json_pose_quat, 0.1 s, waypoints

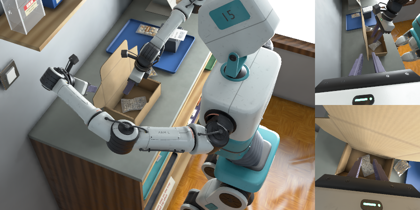R 506 23 974, 40 5 -91, 15 -99 1, 43. L 561 209 1132, 0 -63 -78, -100 0 0, 34. Base. Camera -165 1031 2309, 30 -56 -77, -89 -46 -1
{"right": {"position": [0.506, 0.023, 0.974], "rotation": [0.009, -0.975, -0.074, -0.207], "gripper": 0.043}, "left": {"position": [0.561, 0.209, 1.132], "rotation": [0.237, 0.666, -0.667, 0.236], "gripper": 0.034}, "base": [0.000, 0.000, 0.000]}

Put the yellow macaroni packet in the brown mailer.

{"right": {"position": [0.502, -0.042, 0.970], "rotation": [0.030, -0.933, -0.309, -0.185]}, "left": {"rotation": [0.235, 0.664, -0.669, 0.236]}}
